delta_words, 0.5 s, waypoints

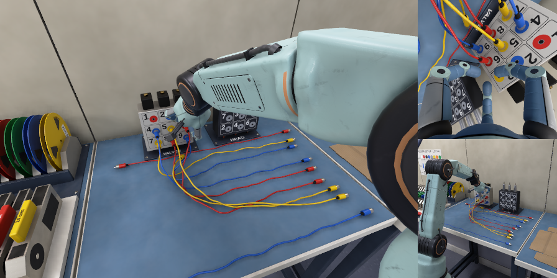R -63 345 525, -20 75 63, -40 -65 64, 27, tips 0 -21 132, 19 11 133, -19 10 133. Base. Head -18 38. Camera 488, 0 62 79, 100 0 0

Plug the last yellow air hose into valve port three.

R right 1 up 21 near 66 tipnear 5 ccw 9 tipright 5 open 1t500500500i500501500m500500500 B500500500
